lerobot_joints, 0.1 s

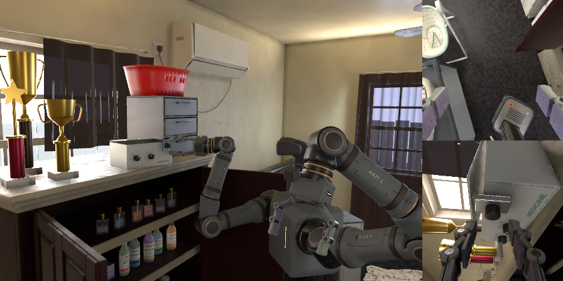R joints 74 -11 126 -35 -108 72, 492 -277 595, 92 -38 -5, -7 -5 -100, 43. L joints 48 121 107 115 -108 -142, 303 464 479, 39 19 -90, 48 -88 2, 106. Torso joints 865. Camera 604 1057 762, -20 -97 -11, -98 20 1
{"right_j1.pos": 74.0, "right_j2.pos": -10.5, "right_j3.pos": 126.2, "right_j4.pos": -34.6, "right_j5.pos": -108.4, "right_j6.pos": 72.0, "right_grip.pos": 40, "left_j1.pos": 48.2, "left_j2.pos": 120.9, "left_j3.pos": 106.7, "left_j4.pos": 114.6, "left_j5.pos": -108.2, "left_j6.pos": -141.8, "left_grip.pos": 100, "t1.pos": 865.1}

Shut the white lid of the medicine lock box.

{"right_j1.pos": 73.6, "right_j2.pos": -4.9, "right_j3.pos": 125.3, "right_j4.pos": -28.8, "right_j5.pos": -108.9, "right_j6.pos": 75.7, "right_grip.pos": 40, "left_j1.pos": 48.3, "left_j2.pos": 120.7, "left_j3.pos": 106.7, "left_j4.pos": 114.4, "left_j5.pos": -108.3, "left_j6.pos": -141.8, "left_grip.pos": 100, "t1.pos": 865.1}
